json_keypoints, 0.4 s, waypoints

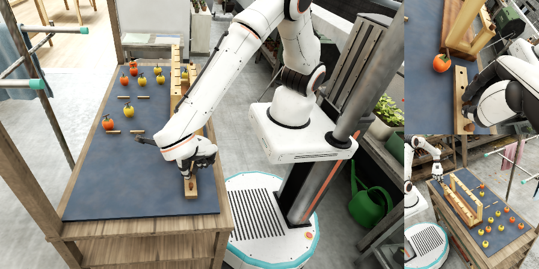R 469 181 867, 0 0 -100, -51 -86 0, 6, tips 21 51 177, 34 77 178, 9 80 178, -14 57 93, -31 55 84. Base. Camera 536 713 1484, -14 -75 -64, -99 14 6
{"arm": {"points": [469.0, 180.7, 986.8, 476.1, 192.5, 866.9, 462.8, 169.8, 866.8], "thumb": [21.2, 51.1, 176.8], "index": [34.1, 77.3, 178.4], "middle": [8.9, 80.0, 178.0], "ring": [-13.8, 57.1, 93.4], "little": [-30.6, 55.5, 84.1]}, "base": [0.0, 0.0, 0.000]}

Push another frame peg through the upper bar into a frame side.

{"arm": {"points": [468.8, 180.1, 1000.7, 474.3, 189.1, 880.7, 464.1, 171.9, 880.7], "thumb": [22.3, 65.4, 172.6], "index": [32.8, 71.0, 176.1], "middle": [8.1, 73.8, 175.0], "ring": [-13.8, 57.2, 86.3], "little": [-29.1, 57.3, 77.5]}}
